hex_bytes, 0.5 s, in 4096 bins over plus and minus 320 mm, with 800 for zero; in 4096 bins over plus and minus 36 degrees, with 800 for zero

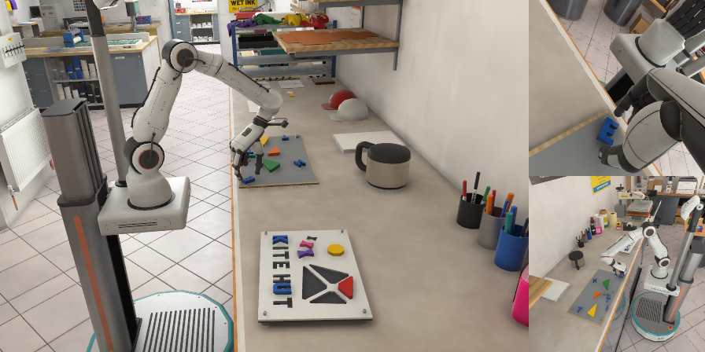R -91 716 1539, 0 100 0, -83 1 -56, 38, tips 22 25 177, 22 107 178, 9 62 106, -14 57 94, -30 55 85. Base. Camera 764, -2 43 90, 100 4 0

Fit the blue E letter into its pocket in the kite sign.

803803847800800800D628018318008017CD801800800800800800800800800800800800800
